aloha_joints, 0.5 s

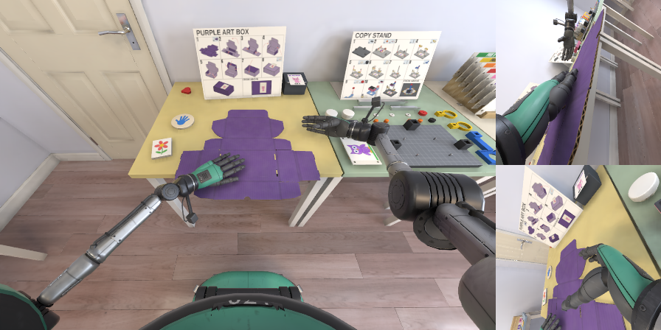R joints 58 21 0 23 93 -73 9, 665 -240 858, -1 100 0, 91 1 -42, 96, tips 15 -12 123, 21 106 124, 4 106 125, -13 107 121, -28 104 102. L joints 9 36 -29 100 74 -22 -74, 501 101 727, 57 -18 -80, -31 85 -42, 29, tips 54 -105 73, 27 -144 96, 4 -154 102, -18 -145 98, -40 -121 88. Torso joints 235. Base. Head 0 45. Camera 138 0 1279, 61 0 -80, 0 -100 0
[0.165, 0.627, -0.514, 1.747, 1.289, -0.389, -1.285, 0.30, 0.054, -0.105, 0.073, 0.027, -0.144, 0.096, 0.004, -0.154, 0.102, -0.018, -0.145, 0.098, -0.040, -0.121, 0.088, 1.007, 0.364, -0.008, 0.403, 1.622, -1.273, 0.160, 1.00, 0.015, -0.012, 0.123, 0.021, 0.106, 0.124, 0.004, 0.106, 0.125, -0.013, 0.107, 0.121, -0.028, 0.104, 0.102, 0.235, 0.000, 0.000, 0.000, 0.001, 0.785]

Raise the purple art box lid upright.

[0.082, 0.540, -0.447, 1.691, 1.735, -0.292, -1.988, 0.32, 0.055, -0.103, 0.075, 0.027, -0.144, 0.096, 0.004, -0.153, 0.102, -0.017, -0.144, 0.098, -0.040, -0.123, 0.085, 0.925, 0.337, -0.010, 0.553, 1.612, -1.231, 0.235, 1.00, 0.015, -0.012, 0.123, 0.021, 0.106, 0.124, 0.004, 0.106, 0.125, -0.013, 0.107, 0.121, -0.028, 0.105, 0.102, 0.235, 0.000, 0.000, 0.000, 0.002, 0.785]
